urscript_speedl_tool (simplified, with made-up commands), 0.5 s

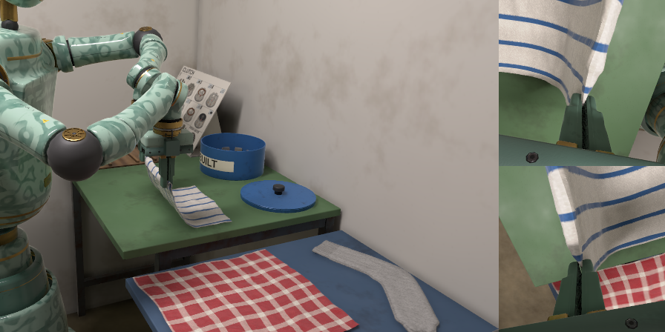R -166 418 1080, 0 100 0, 89 0 45, 3. L -253 419 1262, 0 100 0, -89 0 -45, 3. Base. Camera 537, 2 32 95, 100 -7 0

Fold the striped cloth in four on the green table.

right: speedl(in_tool([0.001, 0.156, 0.001, 0.00, 0.00, 0.00]), a=5)
right: rq_move(255)
left: speedl(in_tool([0.000, -0.154, 0.000, 0.00, -0.01, 0.00]), a=5)
left: rq_move(243)
set_base([0.000, 0.000, 0.000])
